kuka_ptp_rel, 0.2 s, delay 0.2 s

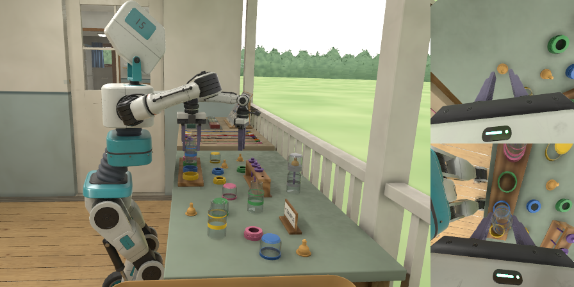R joints 112 26 -98 123 -72 81 11, 315 -61 132, 0 0 -100, 99 -11 0, 54. L joints 95 9 -105 37 105 -86 -5, 634 150 75, -1 -1 -100, -53 -85 1, 39. Torso joints 327. Base. Camera 24 -1574 493, 25 94 -21, 97 -25 2

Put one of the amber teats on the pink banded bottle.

R: PTP_REL {A1 -0.18, A2 -0.07, A3 -0.16, A4 0.09, A5 -0.29, A6 -0.16, A7 0.16}
R: GRIP(44.2)
L: PTP_REL {A1 -0.06, A2 0.10, A3 -0.01, A4 0.21, A5 -0.05, A6 0.12, A7 0.11}
